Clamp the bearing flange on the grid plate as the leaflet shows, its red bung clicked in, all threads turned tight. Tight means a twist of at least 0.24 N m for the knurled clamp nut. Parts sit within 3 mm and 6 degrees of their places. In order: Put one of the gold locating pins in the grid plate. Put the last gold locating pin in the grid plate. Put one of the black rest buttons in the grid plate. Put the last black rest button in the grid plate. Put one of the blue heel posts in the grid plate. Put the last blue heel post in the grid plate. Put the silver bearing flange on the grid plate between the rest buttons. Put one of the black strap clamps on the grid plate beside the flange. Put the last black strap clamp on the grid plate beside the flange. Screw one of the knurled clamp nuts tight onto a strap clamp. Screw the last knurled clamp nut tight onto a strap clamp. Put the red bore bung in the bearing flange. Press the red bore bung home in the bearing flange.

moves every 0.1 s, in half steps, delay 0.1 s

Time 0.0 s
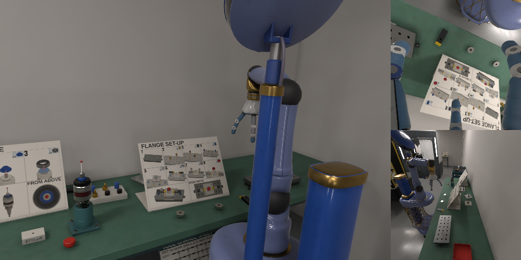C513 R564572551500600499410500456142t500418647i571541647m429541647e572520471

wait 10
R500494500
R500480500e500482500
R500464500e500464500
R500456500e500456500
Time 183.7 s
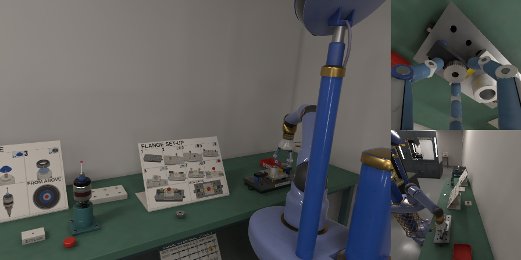C513 R630633636500600501428500431044t500470646i526515646m474515647e628549556

Rt500504500i496498500m504497500
R500498500500502500500
Rt500504500i496498500m504498500
R500500500500502500500t500504500i496498500m505498500
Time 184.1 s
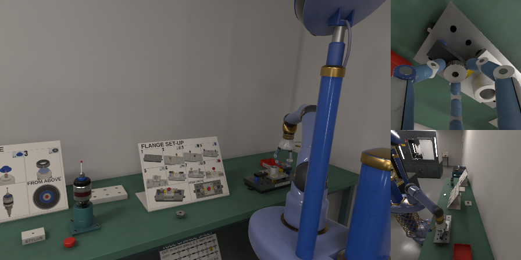C513 R630632636500600501427500431036t500474646i522513646m478513647e628549556

R500500500500506500500i496498500m505498500
R500500500500524500500t500499500i496498500m500500499
R500502500500546500500t500505498i493496497m508495496
R500502500499572502500t500519492i478488487m523485486
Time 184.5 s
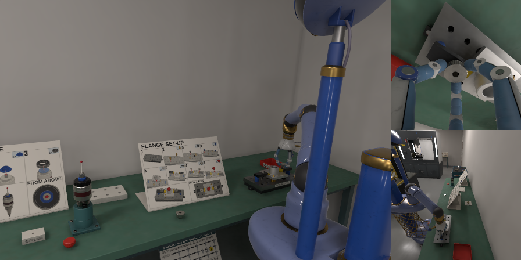C513 R630633636500600501416500446032t500475646i520511647m479513646e627549557

R500502500499592502500t500524488i471485481m529481481
R500500500499602502500t500526486i469483478m532480478
R500500500499602502500t500528484i466481475m534478474
R500500500499602502500t500530482i463480471m537477470
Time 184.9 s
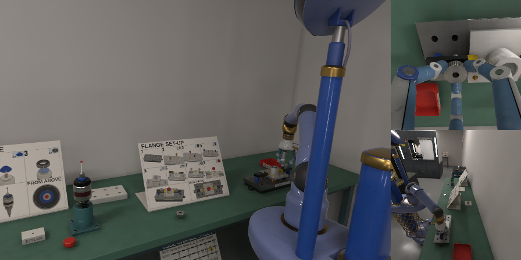C513 R630633636500600501402499517028t500478645i519510646m481512646e623548557

R500500500499604502500
R500500500499604502500
R500500500499602502500
R500500500499602502500
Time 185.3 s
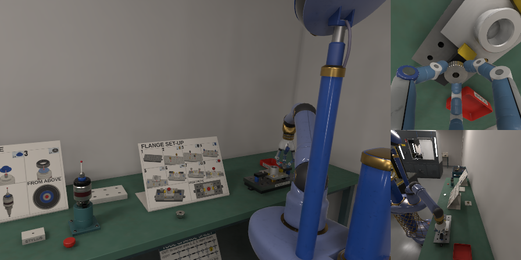C513 R630633636499600501444499583028t500478645i519511645m481512646e619548558

R500500500499602502500
R500500500499604502500
R501500498499604502500
R501500498499602502500
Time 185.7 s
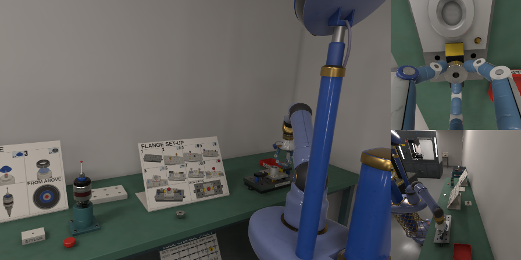C513 R630633636500600501520499598028t500478645i519511646m481512646e614548558

R501500498499602502500
R501500498499602502500t500529483i463480470m536475470
R501500498499602502500
R501500498499604502500
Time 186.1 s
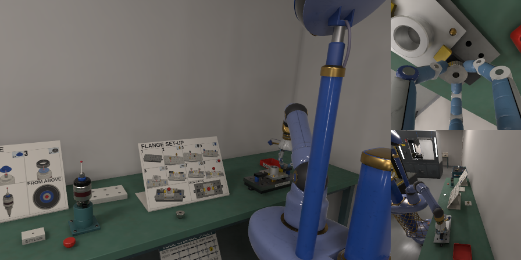C513 R630633636500600501583500555028t500478645i519511645m481512645e610549559

R501500498499602502500
R501500498499604502500
R499500497499604502500
R499500497499602502500
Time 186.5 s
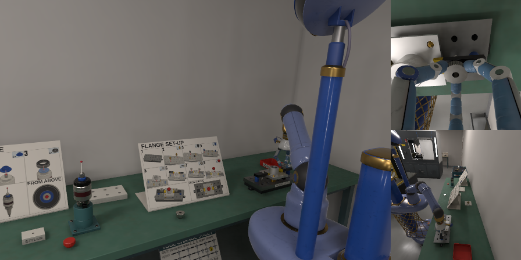C513 R630633636500600500598500479028t500478645i519511645m481512645e606550560

R499500497499602502500
R499500497500602500500
R498500499500602500500
R498502499499604502500
